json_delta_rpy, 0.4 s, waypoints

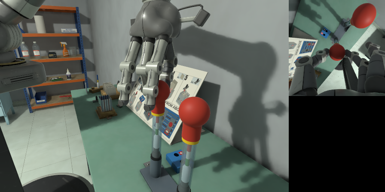R 155 -612 280, -2 -8 -100, -100 -2 2, 43, tips 0 -34 175, 30 95 176, 0 33 178, -30 95 176. Base. Camera -170 -787 400, 77 52 -37, 56 -83 1

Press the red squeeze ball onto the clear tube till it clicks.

{"arm": {"position": {"x": 0.2, "y": -0.2, "z": 3.9}, "rotation": {"roll": 0.1, "pitch": 0.1, "yaw": 0.0}, "grip": 0.39, "thumb": {"thumb_x": 0.0, "thumb_y": -10.0, "thumb_z": 0.5}, "index": {"index_x": 0.0, "index_y": 8.0, "index_z": -4.0}, "middle": {"middle_x": 0.0, "middle_y": 9.7, "middle_z": 0.3}, "ring": {"ring_x": 0.0, "ring_y": 9.0, "ring_z": -4.0}}, "base": {"forward": 0.1, "left": 0.0, "turn_left": 0.0}}
